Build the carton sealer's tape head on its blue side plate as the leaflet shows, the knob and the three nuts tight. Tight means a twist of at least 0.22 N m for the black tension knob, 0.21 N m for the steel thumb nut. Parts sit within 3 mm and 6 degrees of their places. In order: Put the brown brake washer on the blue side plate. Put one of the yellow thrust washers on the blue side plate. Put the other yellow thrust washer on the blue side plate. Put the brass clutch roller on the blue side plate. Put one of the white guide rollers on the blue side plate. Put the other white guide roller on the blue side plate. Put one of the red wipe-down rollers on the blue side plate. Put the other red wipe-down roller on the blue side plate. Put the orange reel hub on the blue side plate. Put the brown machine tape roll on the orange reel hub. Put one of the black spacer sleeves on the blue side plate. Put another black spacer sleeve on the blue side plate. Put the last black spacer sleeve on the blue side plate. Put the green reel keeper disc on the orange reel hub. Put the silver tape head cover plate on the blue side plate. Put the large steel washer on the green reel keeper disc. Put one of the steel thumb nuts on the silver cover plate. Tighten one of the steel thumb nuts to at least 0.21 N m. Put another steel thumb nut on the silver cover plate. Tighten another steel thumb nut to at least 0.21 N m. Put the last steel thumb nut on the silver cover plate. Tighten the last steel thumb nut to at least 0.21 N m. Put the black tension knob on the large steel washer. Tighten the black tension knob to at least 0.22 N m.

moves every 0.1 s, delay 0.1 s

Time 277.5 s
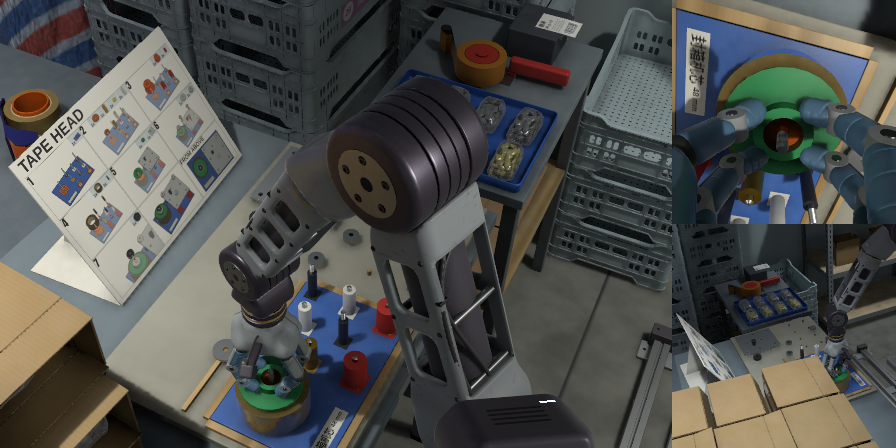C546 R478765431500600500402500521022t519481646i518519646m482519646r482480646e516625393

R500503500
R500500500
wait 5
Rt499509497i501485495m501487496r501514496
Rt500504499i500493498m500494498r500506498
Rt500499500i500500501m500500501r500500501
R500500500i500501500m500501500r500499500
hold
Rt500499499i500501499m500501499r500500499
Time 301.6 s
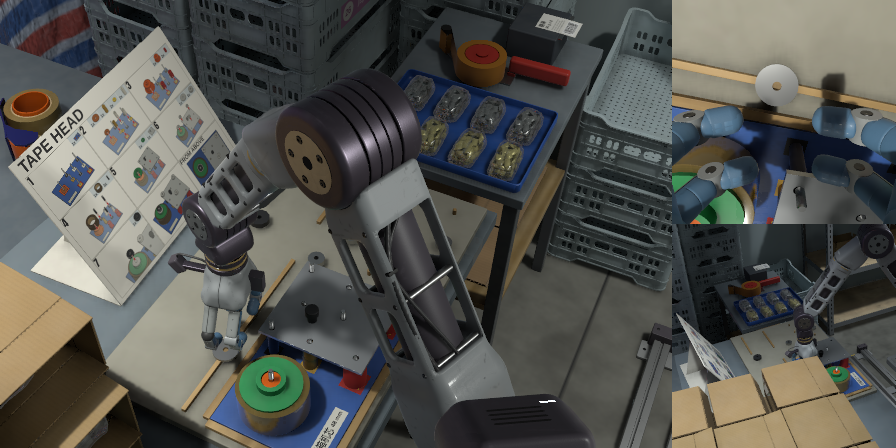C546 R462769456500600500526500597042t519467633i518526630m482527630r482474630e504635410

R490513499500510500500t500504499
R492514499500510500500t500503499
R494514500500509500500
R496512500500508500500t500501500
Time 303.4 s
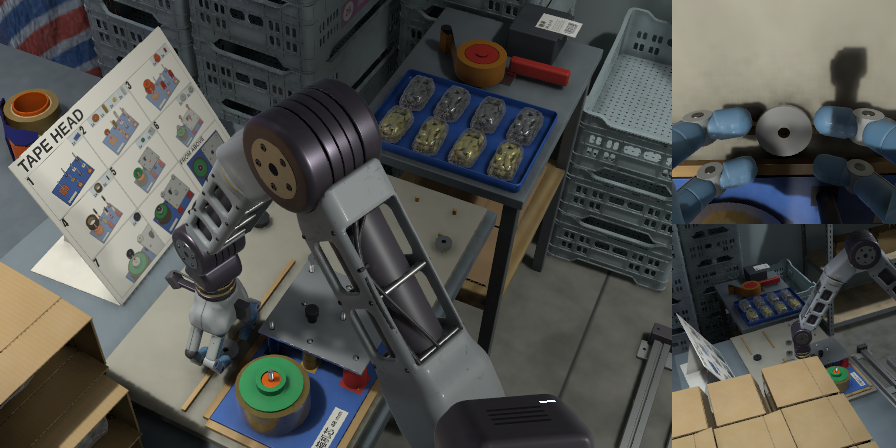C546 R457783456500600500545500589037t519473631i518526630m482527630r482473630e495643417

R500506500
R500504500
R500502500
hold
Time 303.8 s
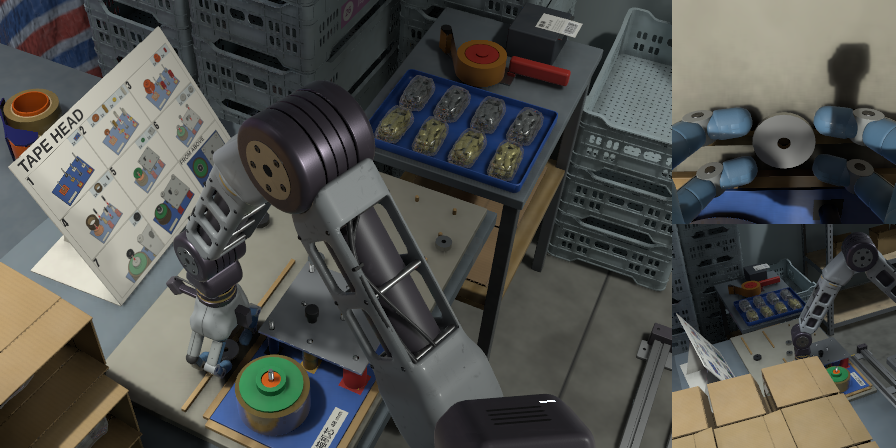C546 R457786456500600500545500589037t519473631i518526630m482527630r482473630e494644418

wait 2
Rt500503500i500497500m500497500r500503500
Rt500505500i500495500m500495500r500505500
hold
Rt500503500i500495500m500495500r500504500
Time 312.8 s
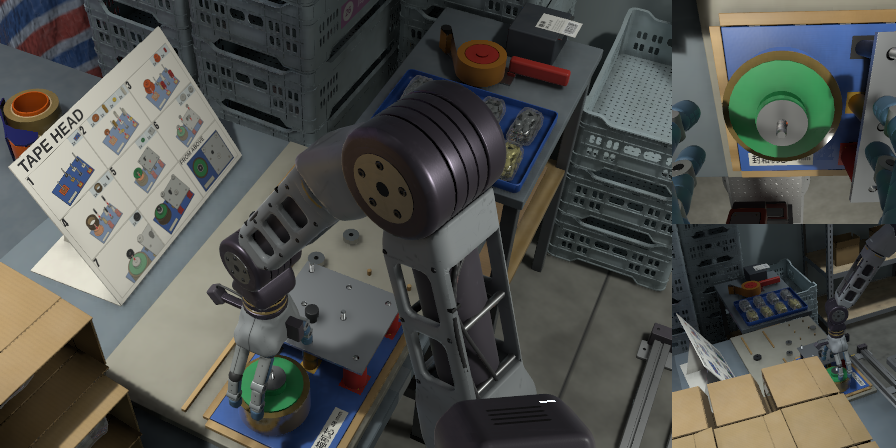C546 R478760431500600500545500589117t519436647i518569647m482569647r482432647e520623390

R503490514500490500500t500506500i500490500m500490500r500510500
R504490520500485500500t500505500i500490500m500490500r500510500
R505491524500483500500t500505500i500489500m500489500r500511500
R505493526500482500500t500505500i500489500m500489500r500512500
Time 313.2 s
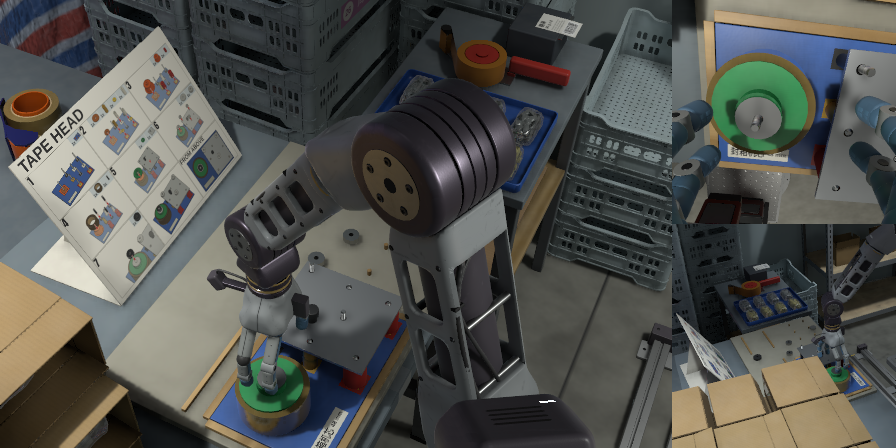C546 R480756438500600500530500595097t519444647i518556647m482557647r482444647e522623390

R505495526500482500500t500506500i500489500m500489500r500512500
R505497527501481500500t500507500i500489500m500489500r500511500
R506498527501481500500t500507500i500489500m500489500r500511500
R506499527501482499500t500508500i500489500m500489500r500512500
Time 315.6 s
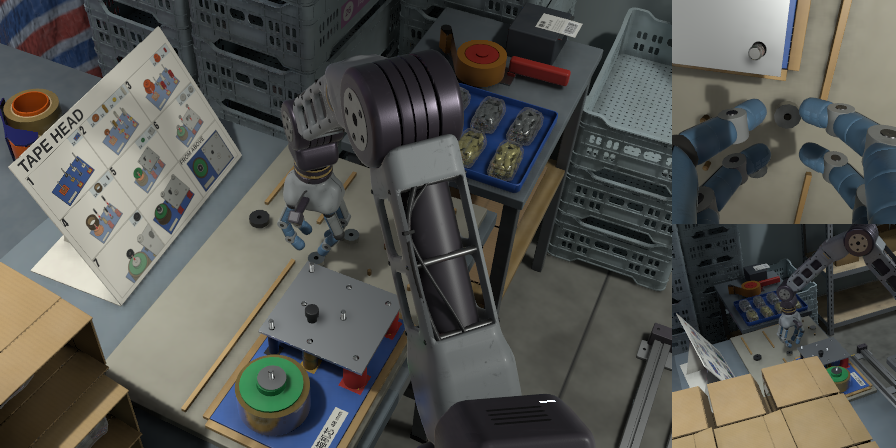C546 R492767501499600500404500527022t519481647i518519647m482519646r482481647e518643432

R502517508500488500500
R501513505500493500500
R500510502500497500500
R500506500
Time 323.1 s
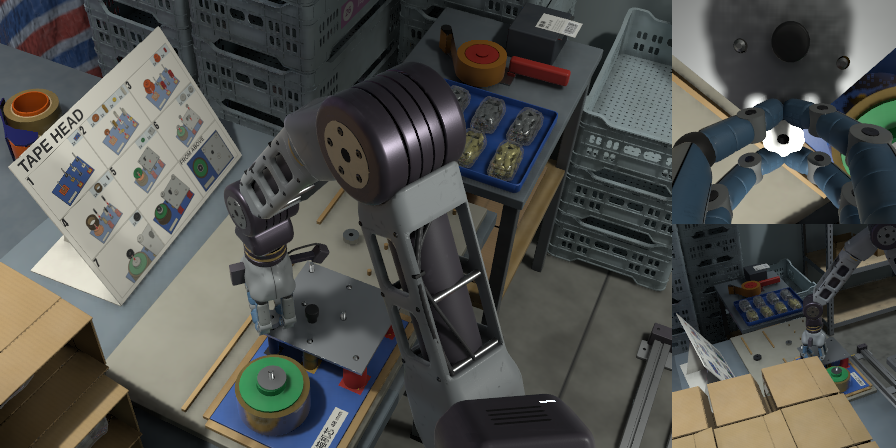C546 R477764456500600500532500405000t519494645i518506645m482506645r482494645e514630406

R500504500
R501502500
R501500500
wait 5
R501500500500511500500
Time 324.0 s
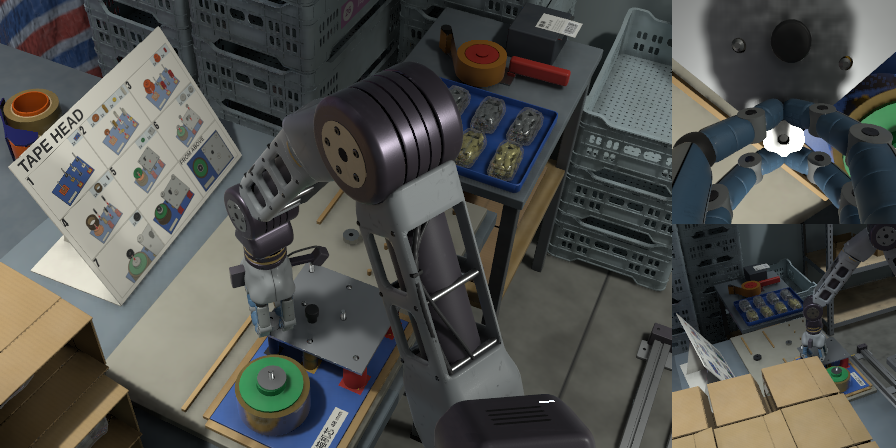C546 R476765456500600500532500405000t519494645i518506645m482506645r482494645e513630407

R501500500500523500500
R501500500500538500500
R501500500500548500500
R501500500499554500500
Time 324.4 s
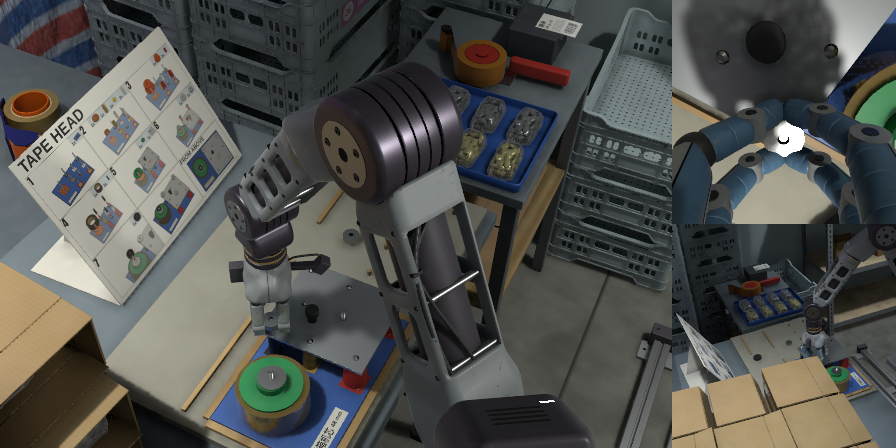C546 R476765456500600500503500400000t519494645i518506645m482506645r482494645e513630406

R500500500499555501500
R500500500500556501500
R500500500500556500500
R500500500499555500500
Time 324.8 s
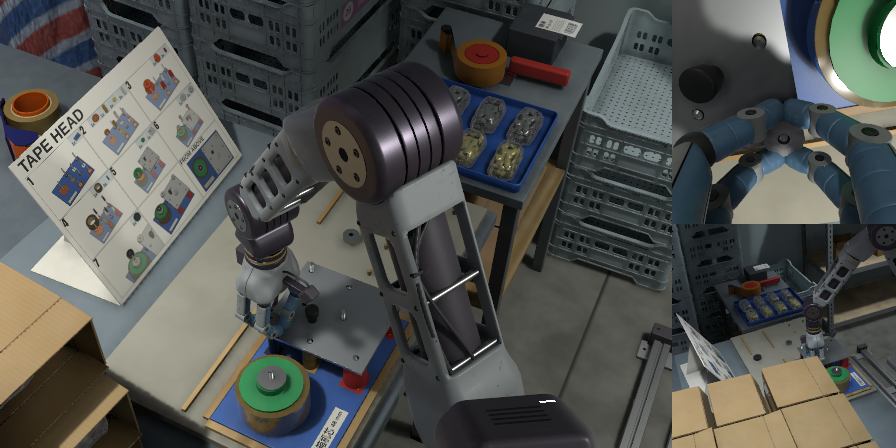C546 R476765456499600500432500426000t519494645i518506645m482506645r482494645e513630407

R500500501499554501500
R500500500500554501500
R500500500500555500500
R500500500499555500500
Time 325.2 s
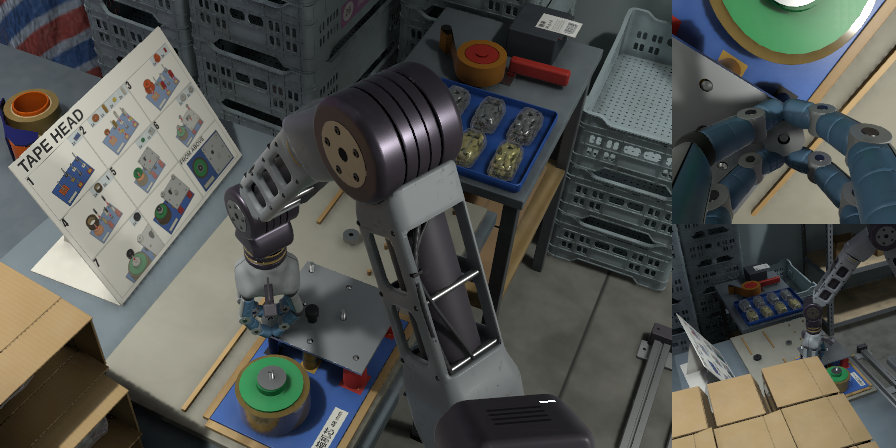C546 R476765456500600500400500495000t519494645i518506645m482506645r482494645e513630407

R500500500499555501500
R500500500500554501500
R500500500500554500500
R500500500499555500500
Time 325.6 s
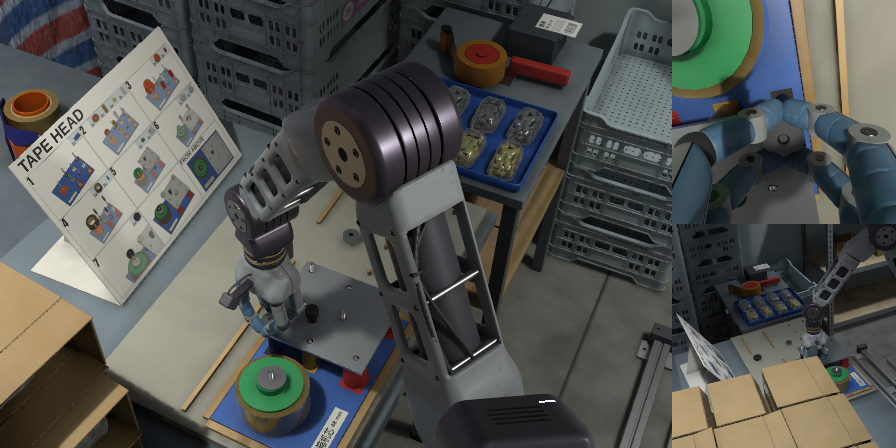C546 R476765456500600500426500567000t519494645i518505645m482506645r482494645e513630407

R500500500499555501500
R500500500500555501500
R500500500500554500500
R500500500500554500500
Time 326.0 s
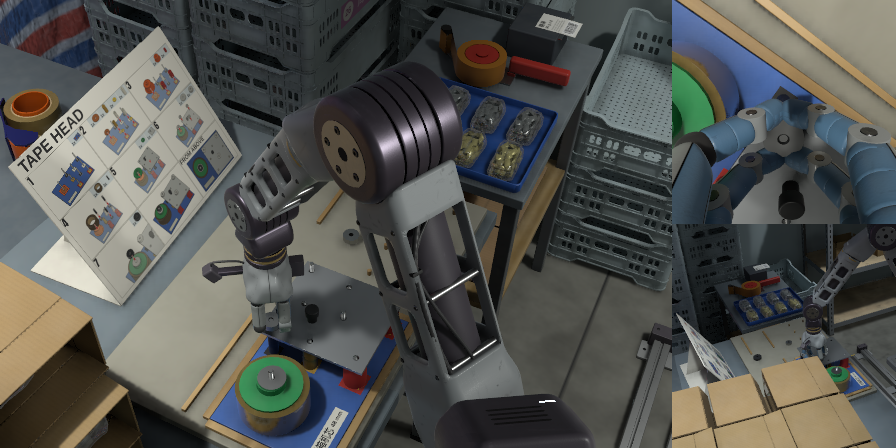C546 R476765456500600500494500600000t519494645i518505645m482506645r482494645e513630407

R500500500500555501500
R500500500500555501500
R500500500500555501500
R500500500500554501500
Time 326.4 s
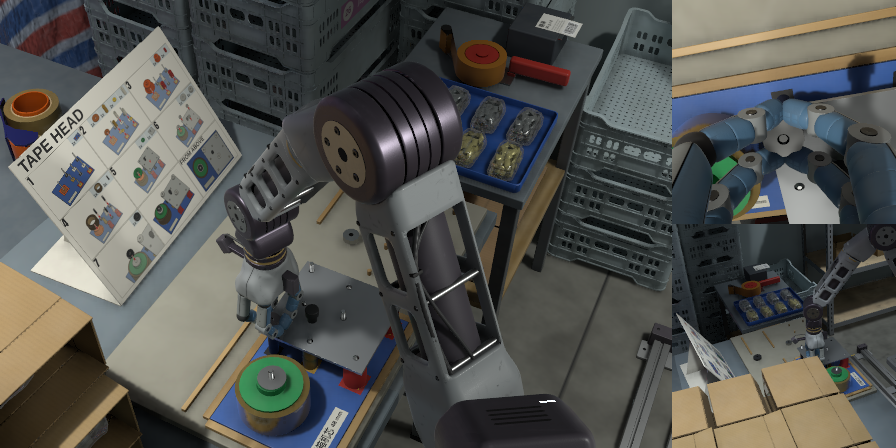C546 R476765456500600500566500575000t519494645i518505645m482506645r482494645e513630407

R500500500500554501500
R500500500499555500500
R500500500499555500500
R500500500500555500500
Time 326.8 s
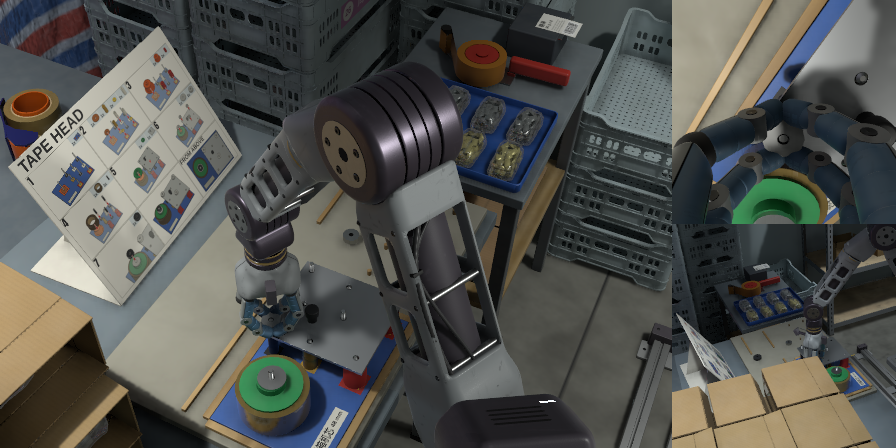C546 R476765456500600500600500507000t519494645i518505645m482506645r482494645e513630407

R500500500500551501500
R500500500500533500500
R500500500500513500500
hold
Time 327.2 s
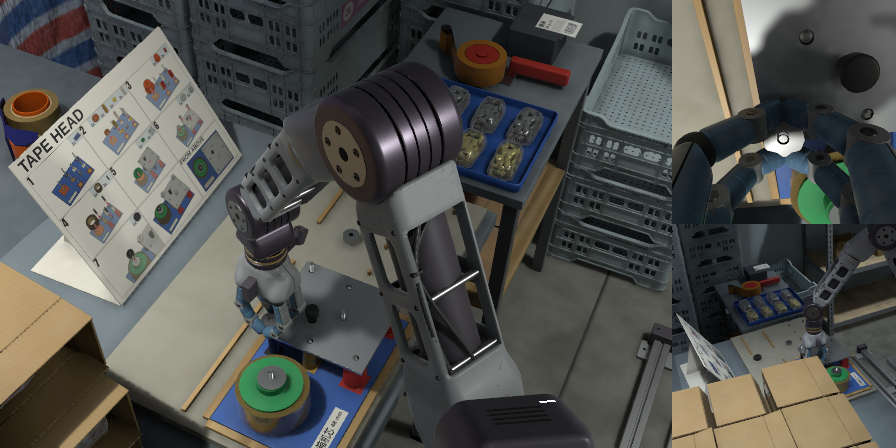C546 R476765456500600500583500444000t519494645i518505645m482506645r482494645e513630407

hold
R500501501500499500500t500506497i500491496m500490496r500511495
R500500501500497500500t500499499i500499498m500498498r500503498
R500500500500494500500t500492501i500508501m500507501r500493501
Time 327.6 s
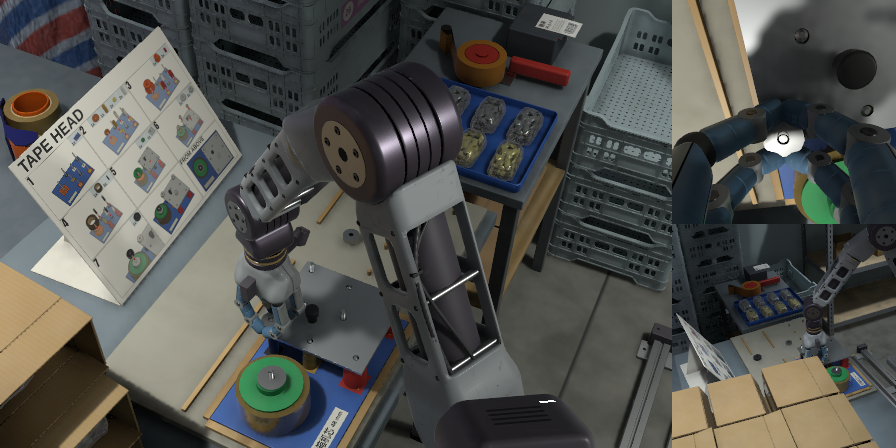C546 R476765456500600500582500443000t519494645i518505645m482506645r482494645e513630407

R500500500500488500500t499489502i500511502m500510502r500490501
R500500500500470499500t499489502i500511502m500511502r500489501
R500500501501452499500t499492502i500509502m500509502r500491501
R500500500501442500500t500498500i500503500m500504500r500497500
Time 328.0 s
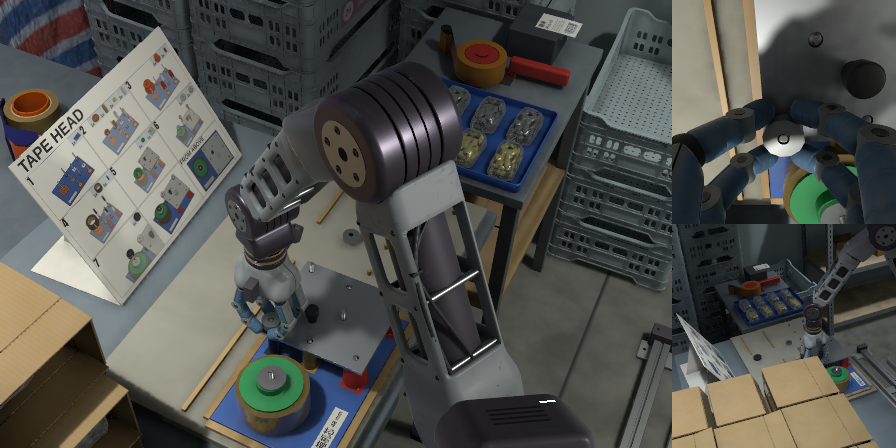C546 R476765456500600500592500462014t518485646i518514646m482514646r482486646e513630407

R500499500500440500500t500501500m500501500
R500499500500440500500i500499500m500498500
R500499500501440500500i500499500r500501500
R500499500501440500500
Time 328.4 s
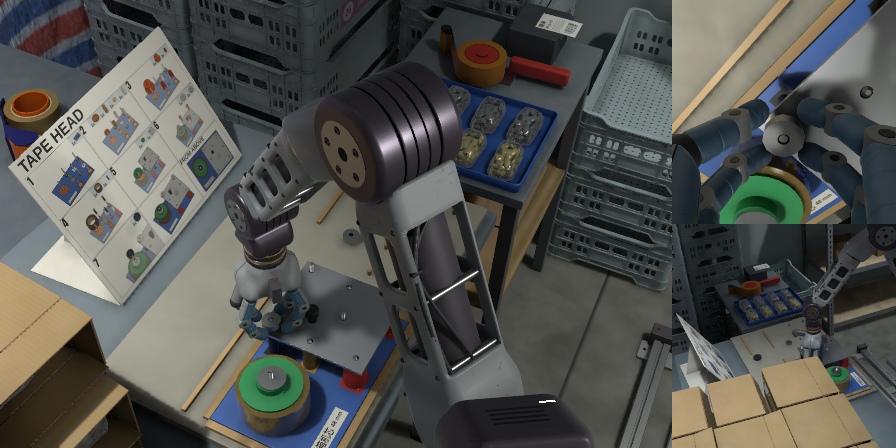C546 R476765456500600500590500543018t518483647i518517647m482518647r482482646e513630407

R500500500500440499500
R500500500500441499500
R500500500501441500500
R500500500501440500500
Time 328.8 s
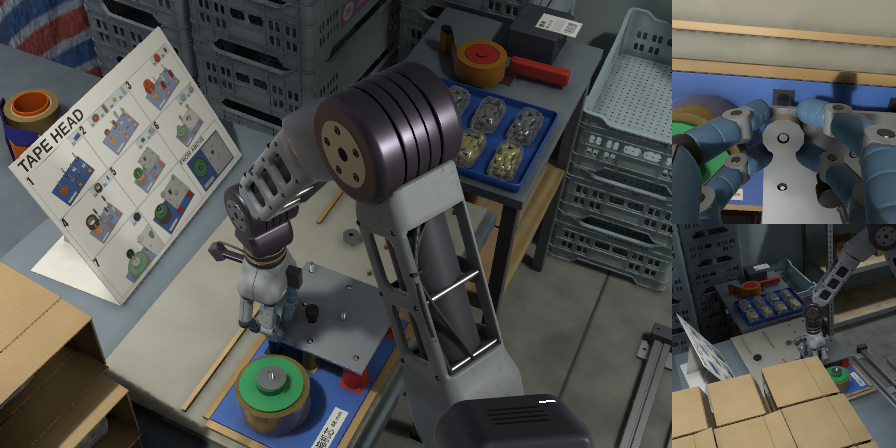C546 R476765456500600500527500596017t518483647i518517647m482516647r482483646e513630407

R500500500500440499500
R500500500500440499500
R500500500500440500500
R500500500500440500500
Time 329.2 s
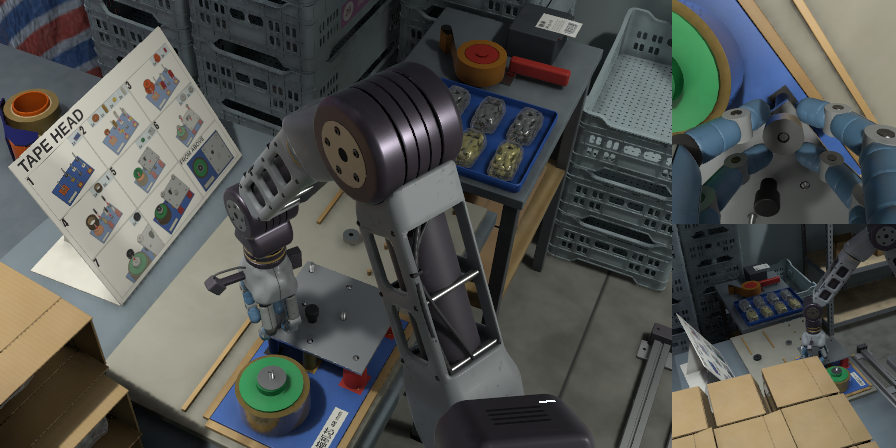C546 R476765456500600500445500583017t518483647i518517647m482516647r482483646e513630407

R500500500501440499500
R500500500501440499500
R500500500500441500500
R500500500500441500500
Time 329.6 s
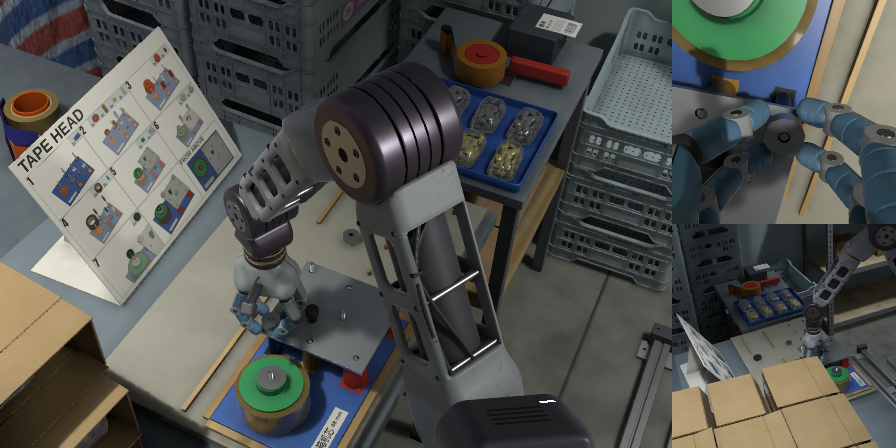C546 R476765456500600500401500513017t518483647i518517647m482516647r482483646e513630406

R500500500501440500500
R500500500501440499500
R500500500500440499500
R500500500500440499500
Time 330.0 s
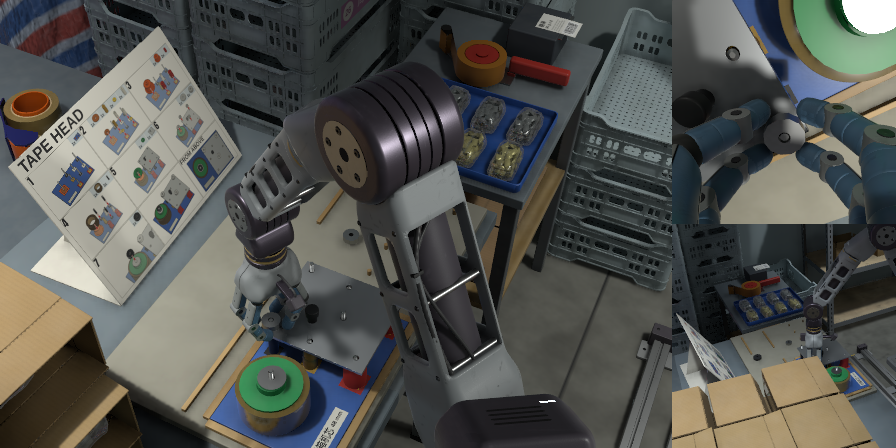C546 R476765456500600500425500434017t518483647i518517647m482516647r482483646e513630406

R500500500501440500500
R500500500501440500500
R500500500500444500500
R500500500500464499500
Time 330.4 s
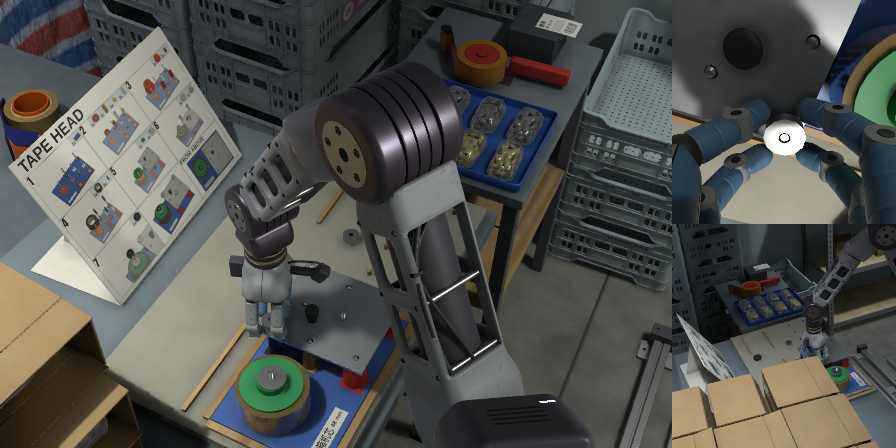C546 R476765456500600500501500400017t518483647i518517647m482516647r482483646e513630406

hold
R500500500500498500500
hold
hold
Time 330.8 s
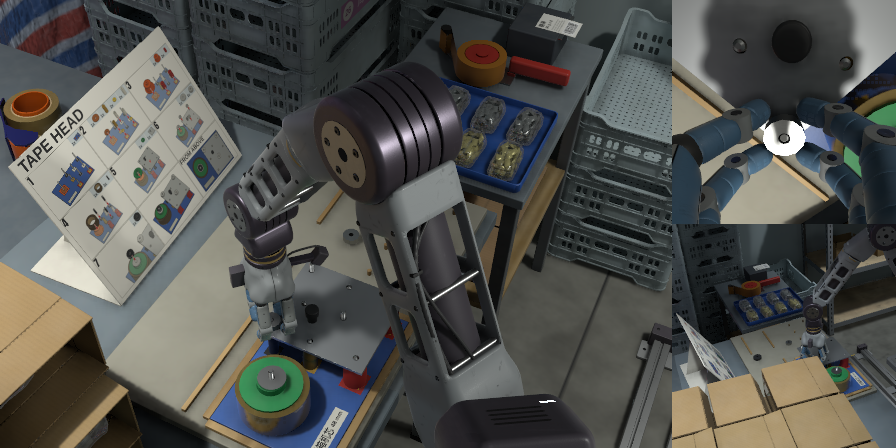C546 R476765456500600500532500405017t518483647i518517647m482516647r482483646e513630407

R500500500500501500500t500502500i500498500m500498500r500501500
R500500500500502500500t500505500i500495500m500494500r500504500
R500500500500504500500t500505500i500495500
R500500500500506500500t500505500i500495500m500494500r500504500
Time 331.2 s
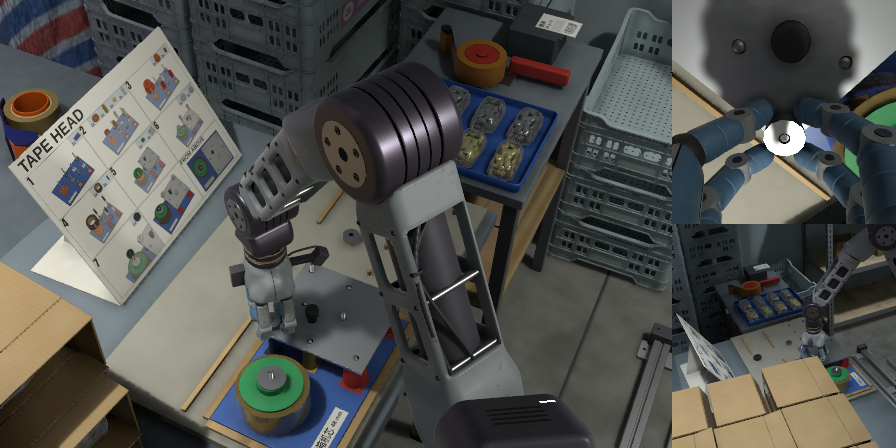C546 R476765456500600500530500405012t518486647i518514647m482514647r482485646e513630407

R500500500500513500500t500505500i500495500m500499499r500505500
R500500500500522500500t500506500i500495500m500500499
R500500500500535500500t500506500i500495500r500505500
R499500500500546501500i500494500r500505500
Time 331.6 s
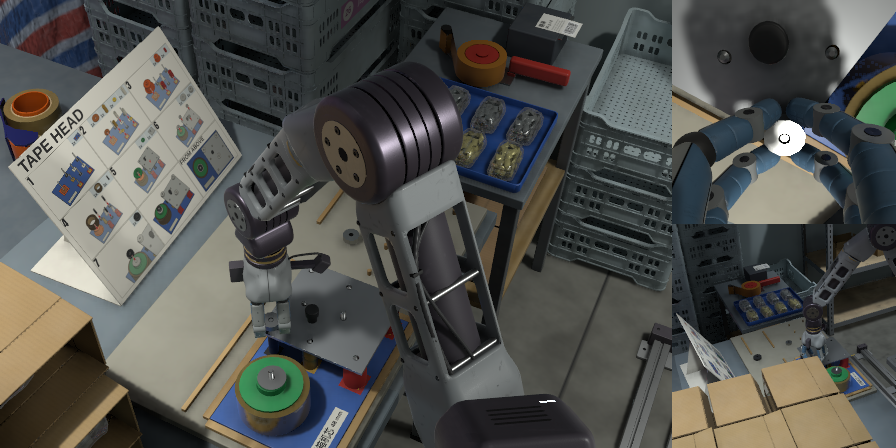C546 R476765456500600500507500400001t518492647i518509647m482512647r482490647e513630407

R499500500500553501500t500504499r500505500
R499500500500554500500i500497498m500498499r500502499
R499501500499554500500t500508496i500491495m500492497r500507496
R499501500499554501500t500512495i500486493m500487495r500513494
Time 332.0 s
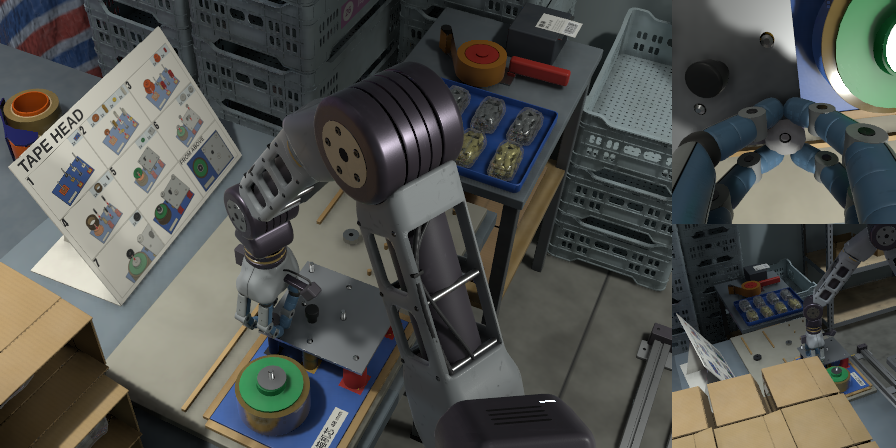C546 R476765456500600500438500422000t519493648i518508647m482512646r482492647e513630406

R499500500500555501500t500513494i500483492m500486494r500516493
R499500500500555501500r500514493
R499500500500554501500
R499500500500554500500
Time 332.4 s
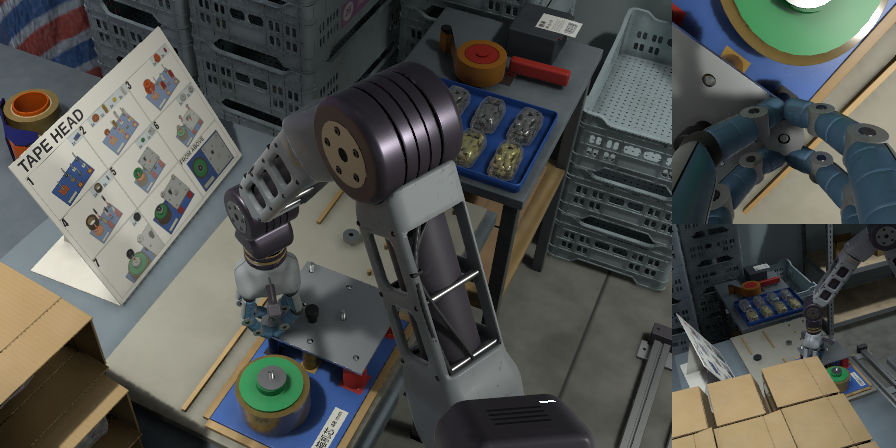C546 R476765456500600500401500488000t519494647i518506646m482508645r482494646e513630407

R499500500500554500500
R499500500500554501500
R499499500500554501500
R499499500500555501500
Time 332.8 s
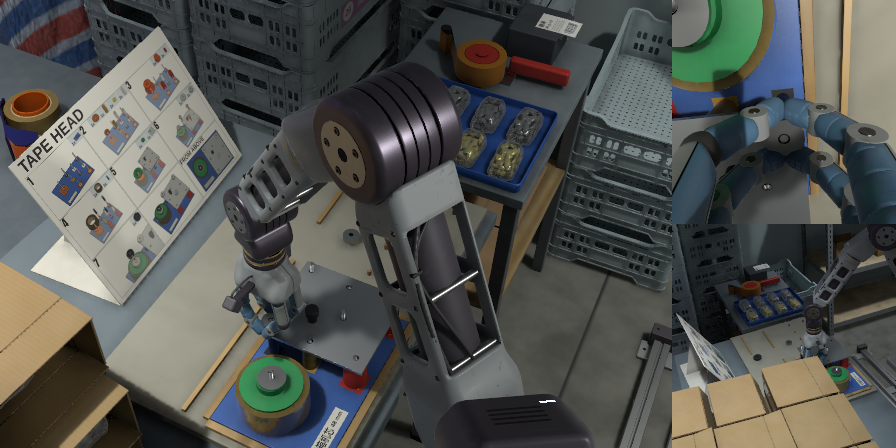C546 R476765456500600501420500560000t519494647i518506646m482508645r482494646e513630407

R499500500500555501500
R499500500500554501500
R499500500499554501500
R499500500499554501500
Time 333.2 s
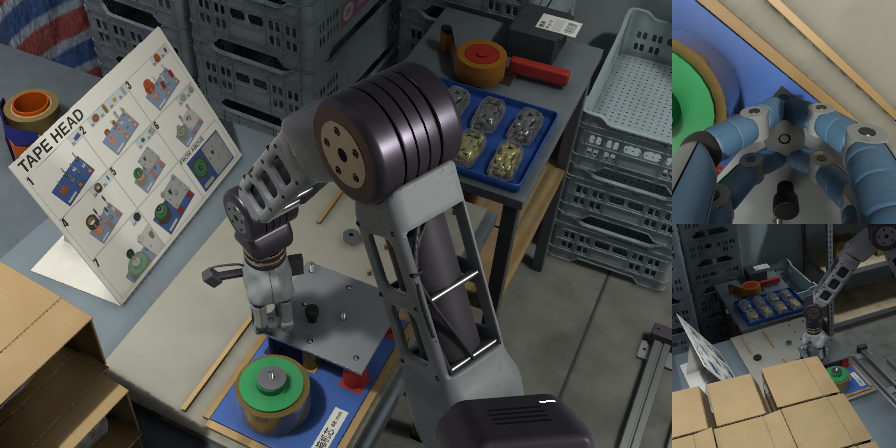C546 R476765456500600501486499599000t519495647i518506647m482508645r482495645e513630406

R499500501500554500500
R499500501500554500500
R499500500500555501500
R499499500500555501500
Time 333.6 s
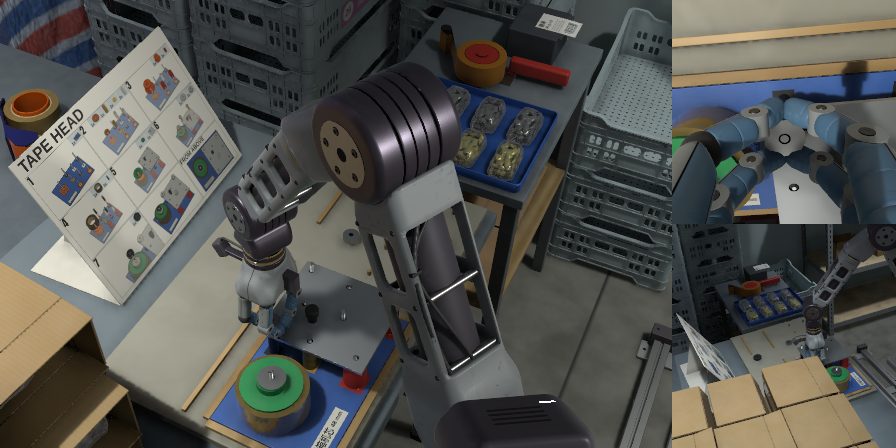C546 R476765456500600500559500581000t519495647i518506647m482508645r482495645e513630407

R500500500500554500500
R500500500500554500500
R500500500500554501500
R500500500499554501500
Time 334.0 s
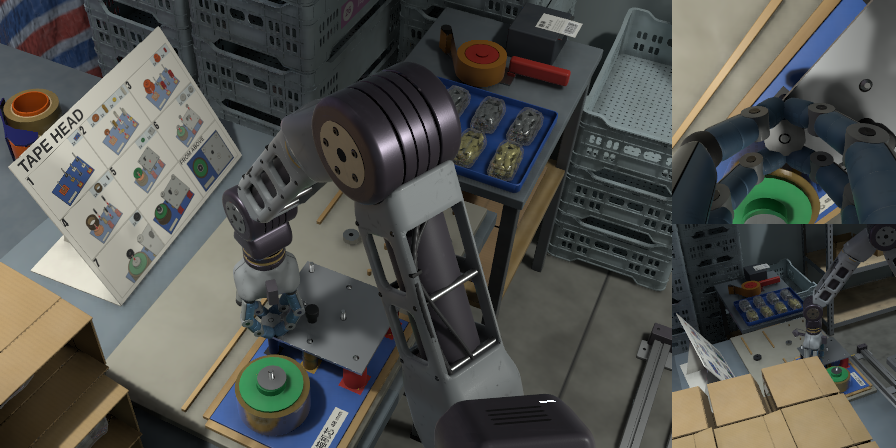C546 R476765456500600500599500517000t519495647i518507647m482508645r482495645e513630407

R500500500499555501500
R500500500500551500500
R500500500500533500500
Rt499510495i500486493m500491496r500510495
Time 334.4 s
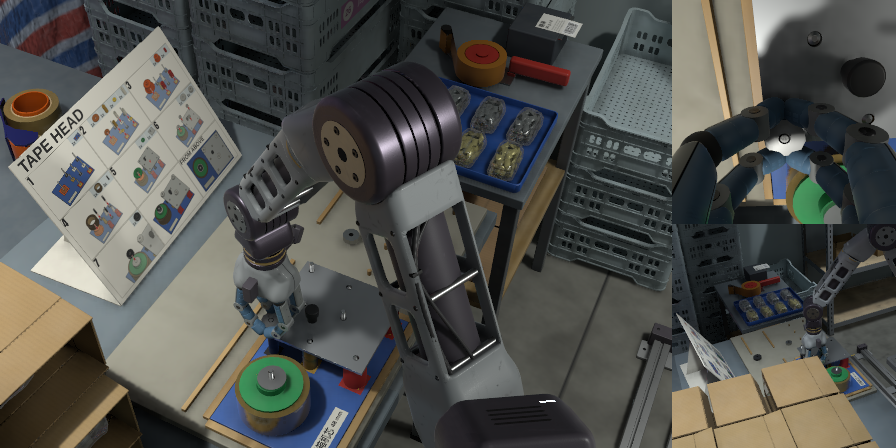C546 R476765456500600500588500452000t519495647i518506647m482508645r482495645e513630407

Rt499509496i500489495m500493498r500508497
R500500500500500500500
Rm500493497
Rt499508496m500493497
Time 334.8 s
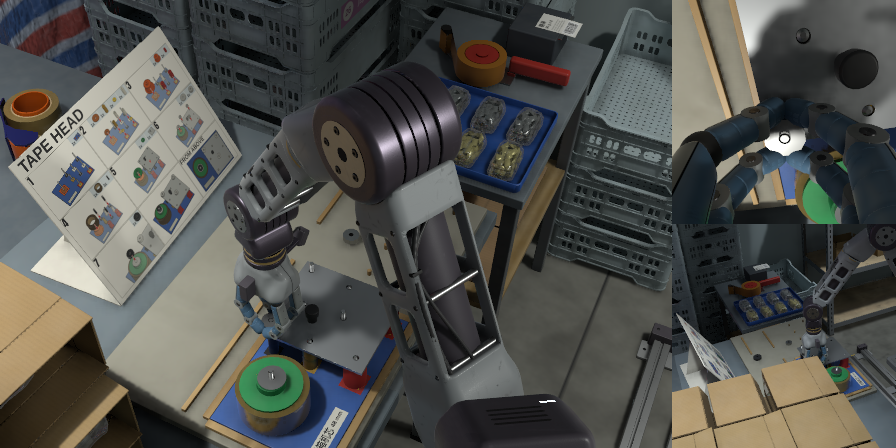C546 R476765456500600500582500443000t519495647i518507647m482508645r482494646e513630407

R500500500500499500500t499504497i500493496m500497498r500504497
R500500500500497500500t499495499i500503499m500503500r500496500
R500500500500494500500t499490500i500509500m500508502r500490501
R499499500500488500500t499489500i500510500m500509502r500490501
R500499500500470500500t500491500i500510500m500509501r500490501
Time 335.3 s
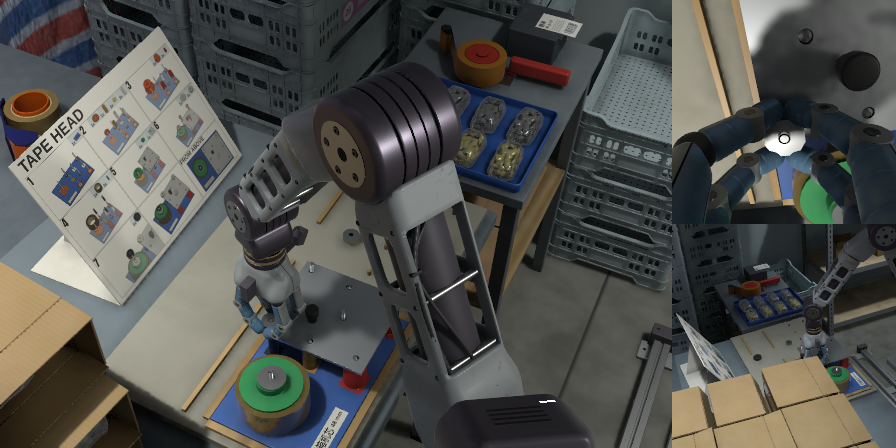C546 R476765456500600500584500445000t519492646i518508646m482509645r482493646e513630407

R500500500501452499500t500497500m500504500
R500500500501443499500i500501500m500501500r500499500
R500500500500441500500m500499500
R500499500500440500500t500501500
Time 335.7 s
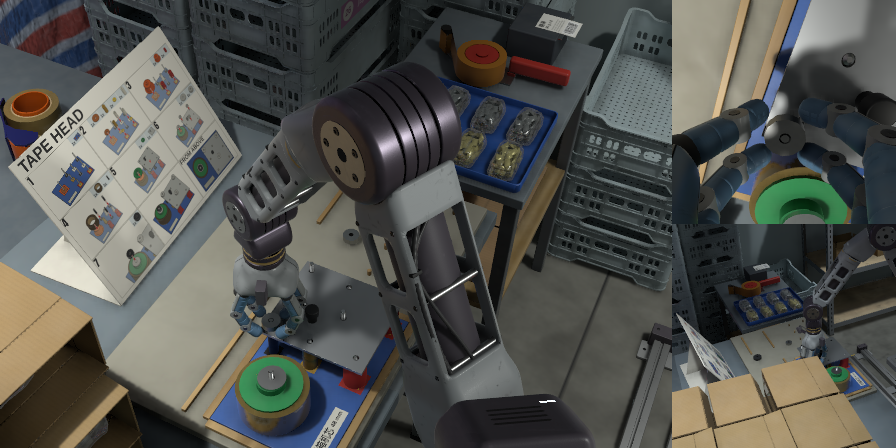C546 R476765456500600501600500502020t518483647i518518646m482518646r482482647e513630407

R500500500500440499500
R500500500501440499500
R500500500500440500500
R500499500500440500500
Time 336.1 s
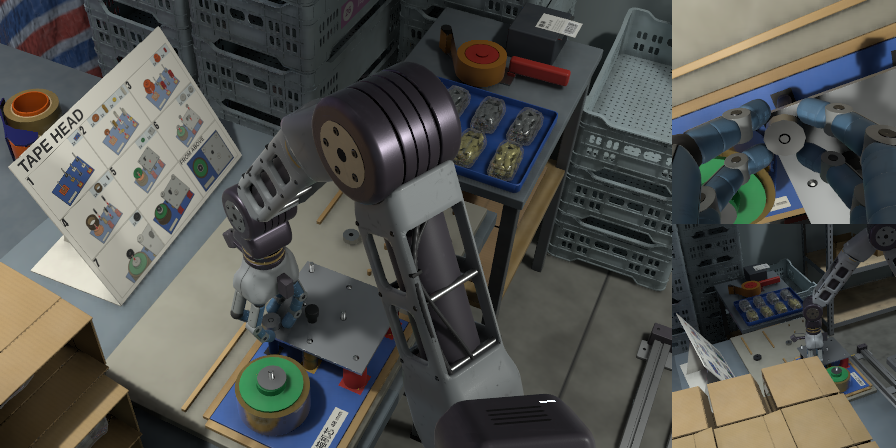C546 R476765456500600500564499577017t518484647i518517646m482517646r482483646e513630407

R500500500500440500500
R500500500501440499500
R500500500501440499500
R500500500500440499500
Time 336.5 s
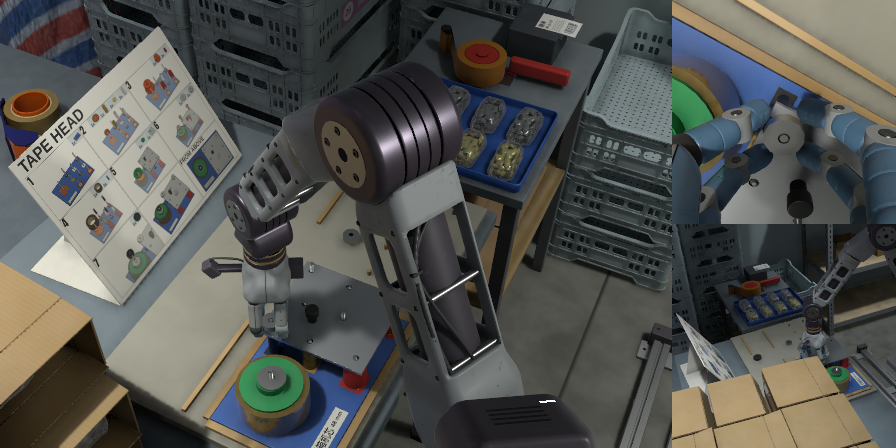C546 R476765456500600500484500599017t518484646i518517646m482517646r482483646e513630406

R500500500500441500500
R500500500500441500500
R500500500500440499500
R500501500500440499500
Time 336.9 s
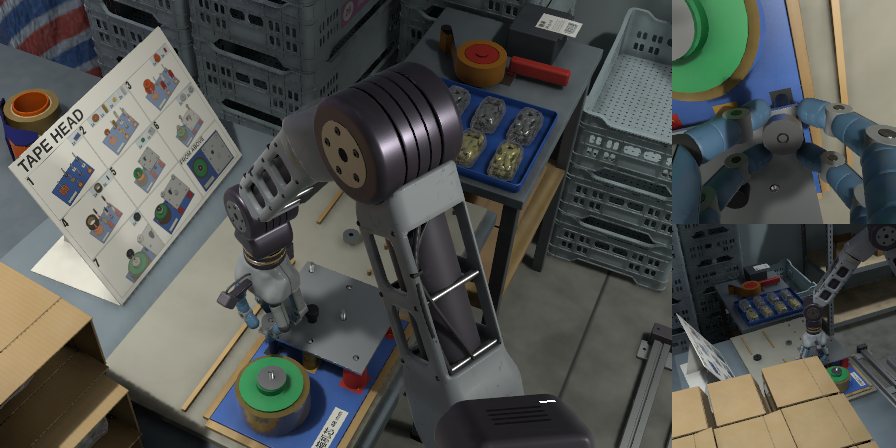C546 R476765456500600500415499553017t518484646i518517646m482517646r482483646e513630406

R500500500500440499500
R500500500501440500500
R500500500501440500500
R500500500500440499500
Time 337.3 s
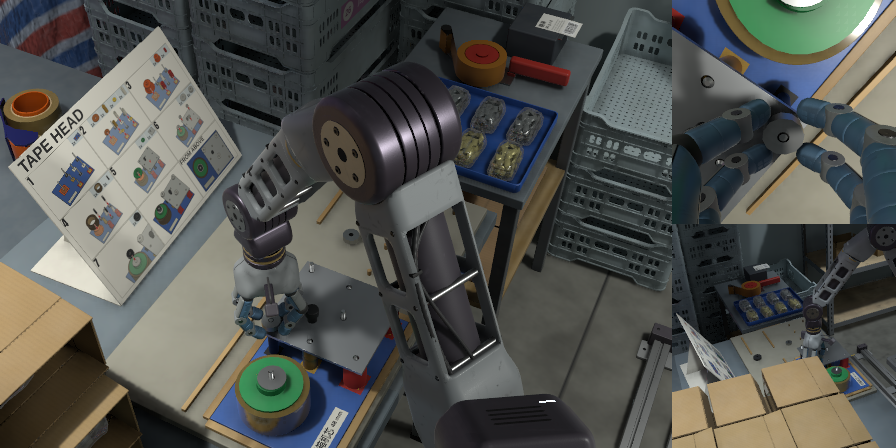C546 R476765456500600500404500471017t518484646i518517646m482517646r482483646e513630407

R500500500500440499500
R500500500500440499500
R500500500501441500500
R500500500501441500500
